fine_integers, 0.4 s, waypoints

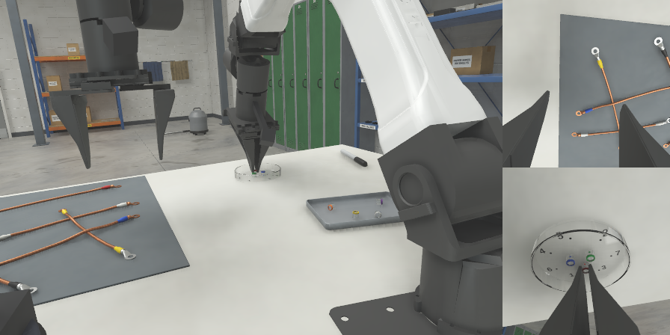R 509 -235 868, 34 4 -94, -12 99 0, 7. L 270 -35 964, -2 -1 -100, -8 100 -1, 75. Camera -141 -97 1042, 95 -19 -26, -21 -98 -6
50931,-23529,86767,-1723,27860,298,689,26979,-3479,96372,1229,-31225,97,7500

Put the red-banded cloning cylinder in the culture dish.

50916,-23532,86886,-1723,27862,298,2189,26979,-3481,96373,1216,-31225,99,7500
